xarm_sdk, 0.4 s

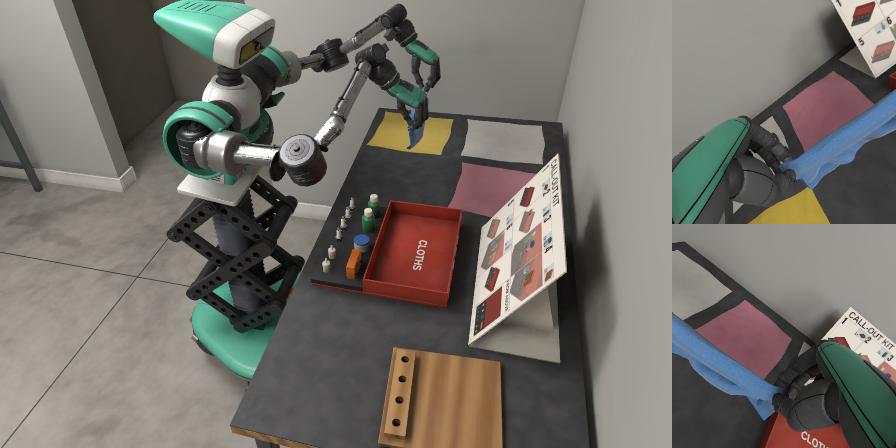R 544 56 264, 1 8 -100, 100 7 1, 0, tips 17 44 122, 21 58 125, 4 55 124, -12 51 121, -27 53 109. L 546 284 264, 0 -9 -100, -99 11 -1, 0, tips 16 -44 123, 22 -59 126, 4 -56 124, -13 -52 122, -28 -54 109. Base. Camera 722 -1254 975, -23 74 -63, 96 26 -5
right.set_servo_cartesian([544.2, 55.6, 263.7, 179.3, -4.5, 94.0])
right.set_gripper_position(0)
right.move_thumb(16.5, 43.6, 122.0)
right.move_index(21.2, 57.9, 125.5)
right.move_middle(3.8, 55.2, 124.2)
right.move_ring(-12.3, 51.2, 121.4)
right.move_little(-27.2, 53.2, 109.2)
left.set_servo_cartesian([545.6, 283.7, 263.6, -179.2, -5.2, -96.1])
left.set_gripper_position(0)
left.move_thumb(16.2, -43.6, 122.5)
left.move_index(21.5, -58.7, 125.9)
left.move_middle(3.9, -56.3, 124.3)
left.move_ring(-12.8, -52.5, 121.9)
left.move_little(-27.9, -54.0, 109.1)
base.move(0.0, 0.0, 0.0)

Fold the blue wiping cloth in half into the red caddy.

right.set_servo_cartesian([545.2, 55.1, 264.8, 179.2, -4.5, 93.9])
right.move_thumb(17.6, 57.8, 115.9)
right.move_index(20.3, 46.5, 121.1)
right.move_middle(4.4, 52.3, 122.8)
right.move_ring(-12.3, 51.1, 121.4)
right.move_little(-27.1, 53.1, 109.2)
left.set_servo_cartesian([546.0, 283.7, 264.9, -179.2, -5.1, -96.1])
left.move_thumb(17.2, -58.1, 116.1)
left.move_index(19.9, -46.1, 121.5)
left.move_middle(4.2, -52.9, 122.7)
left.move_ring(-12.8, -52.4, 121.9)
left.move_little(-27.8, -54.4, 109.1)
base.move(-0.2, 0.0, 0.0)
